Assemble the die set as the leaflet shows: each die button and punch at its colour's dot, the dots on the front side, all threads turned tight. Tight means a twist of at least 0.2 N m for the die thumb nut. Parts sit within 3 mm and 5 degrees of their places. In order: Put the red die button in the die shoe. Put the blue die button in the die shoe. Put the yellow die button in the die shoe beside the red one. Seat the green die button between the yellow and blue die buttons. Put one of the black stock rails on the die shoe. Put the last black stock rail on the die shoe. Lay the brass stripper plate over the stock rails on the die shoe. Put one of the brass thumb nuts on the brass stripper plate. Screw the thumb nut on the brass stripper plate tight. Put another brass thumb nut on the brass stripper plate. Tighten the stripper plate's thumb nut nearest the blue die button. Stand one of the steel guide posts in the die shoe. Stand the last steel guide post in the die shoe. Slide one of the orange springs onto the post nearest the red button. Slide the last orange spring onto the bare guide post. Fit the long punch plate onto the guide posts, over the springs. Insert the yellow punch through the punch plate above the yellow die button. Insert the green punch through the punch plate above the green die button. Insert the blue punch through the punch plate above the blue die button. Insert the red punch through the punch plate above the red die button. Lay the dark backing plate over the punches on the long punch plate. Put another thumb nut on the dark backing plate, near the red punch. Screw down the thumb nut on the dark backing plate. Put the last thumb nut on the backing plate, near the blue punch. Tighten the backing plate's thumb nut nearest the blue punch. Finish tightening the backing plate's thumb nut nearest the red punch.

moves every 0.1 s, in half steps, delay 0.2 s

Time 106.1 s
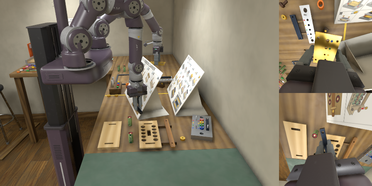C522 R498630507500600500592500538013e492503504 L532606649500600500476500403074e495502613

B537469514
B531473512
B525478510
B518485507
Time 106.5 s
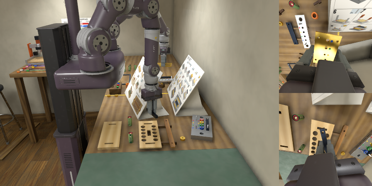C522 R514630496500600500591500542013e508503493 L542606639500600500481500402074e506502602

B510492504
hold
hold
hold
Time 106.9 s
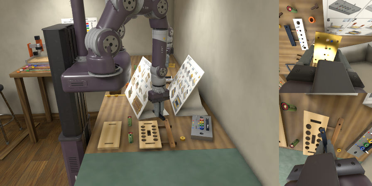C522 R519630493500600500590500544013e513503489 L545606636500600501482500402074e510502598

hold
hold
hold
hold
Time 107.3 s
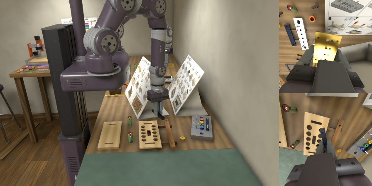C522 R519630493500600499590500544013e513503489 L544606637500600500482500402074e510502598

hold
hold
hold
hold
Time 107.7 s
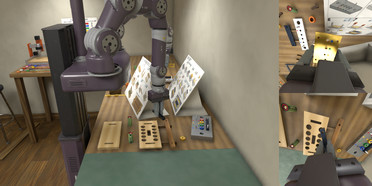C522 R519630493500600499590500544013e513503489 L544606637500600500482500402074e510502598

Re513500510 Le499500498
hold
hold
hold
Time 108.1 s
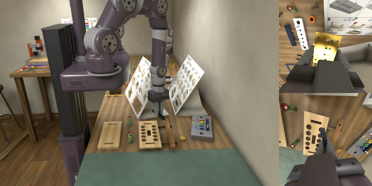C522 R519630493500600499590500544013e515503490 L545605637500600501482501402074e510502598

hold
hold
hold
hold
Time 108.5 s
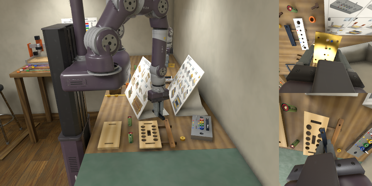C522 R519630493500600499590500544013e515503490 L544606637500600500482500402074e510502598

R520496499500508500500
R544496503500518500500
R575498506500532500500
R597498508502542499500
R614498510502546499500
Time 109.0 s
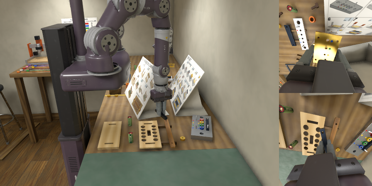C522 R524630494500600499592500538013e517503489 L544606637500600500482500402074e510502598

R620496510500550497500
R617496510500550497500
R607500508500544497500
R585512505502534499500
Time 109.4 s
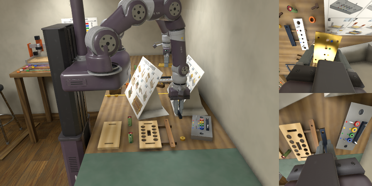C522 R547630496499600500600501505013e528506485 L545606637500600500482500402074e510502598

R561526504502524499500
R533530502500514497500
R514528501500508497500
R502520499
